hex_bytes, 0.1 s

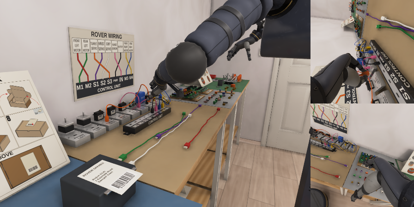R 491 45 1247, -19 94 -28, -84 0 55, 96, tips 15 -12 123, 21 106 124, 4 106 125, -13 107 122, -28 104 102. L -19 221 951, -61 70 36, -46 6 -89, 2, tips 16 -33 124, 16 -56 126, 6 -45 64, -10 -42 57, -22 -42 52. Base. Camera 335, 0 25 97, 100 -2 0

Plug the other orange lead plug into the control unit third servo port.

80080080080080080000080080080080080080080080080080080080080080080086B80C861800800800FFF80081280D7FE7EE80E8008008007F47F47F7800800800800800800
